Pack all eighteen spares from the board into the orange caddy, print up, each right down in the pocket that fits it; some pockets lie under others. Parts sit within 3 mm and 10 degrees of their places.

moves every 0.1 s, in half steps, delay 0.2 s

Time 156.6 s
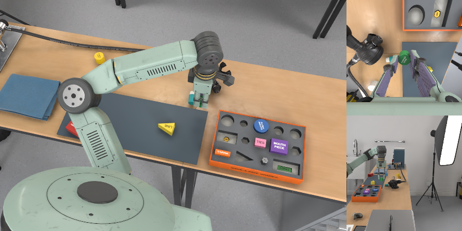C562 R520724383499600500476500403028e433684364

R602494454e592500528
R606494457501500497500e598488515
R605492460e599498514
R604492463e607512516
R607494465e610508508
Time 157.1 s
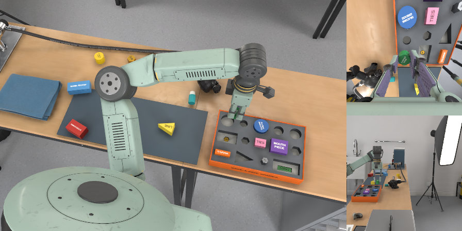C562 R547723371500600500476500403028e457683371

R606498468
R604500469
R586506477
R569512484
R538518493
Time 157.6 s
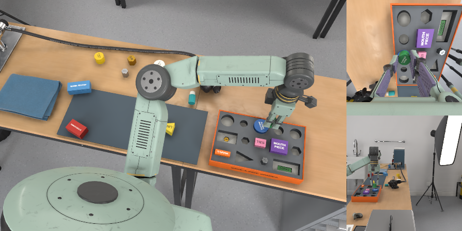C562 R574722363500600500476500403028e484684372

R514522498
R501514502
hold
R498500501
hold
